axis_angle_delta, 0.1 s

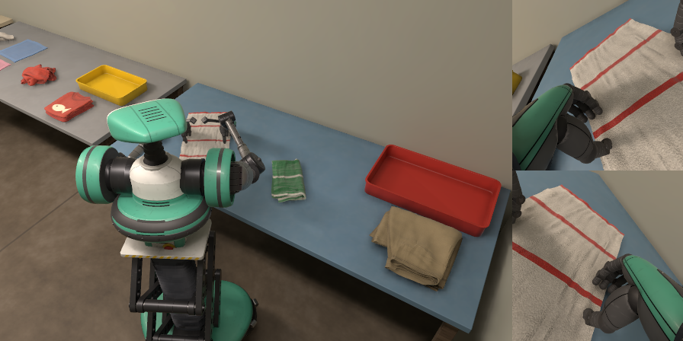R 688 -108 28, 0 7 -100, 100 9 0, 40, tips 15 19 124, 21 74 126, 4 75 125, -12 75 122, -28 77 109. L 684 81 29, 2 -7 -100, -100 3 -2, 40, tips 15 -19 124, 21 -74 125, 4 -74 125, -12 -75 121, -28 -76 109. Base. Camera -891 -403 1296, 73 7 -68, 6 -100 -3

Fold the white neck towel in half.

right position: 0.0 0.0 -1.1; rotation: -0.04 -0.99 -0.15 0.1; thumb: 0.0 -0.1 0.0; index: 0.0 0.1 0.0; middle: 0.0 0.0 0.0; ring: 0.0 0.0 0.0; little: 0.0 0.0 0.0
left position: -0.1 0.0 -1.2; rotation: -0.17 -0.89 0.41 0.1; thumb: 0.0 0.0 0.0; index: 0.0 0.0 0.0; middle: 0.0 -0.1 0.0; ring: 0.0 0.0 0.0
base: 0.0 0.0 0.0
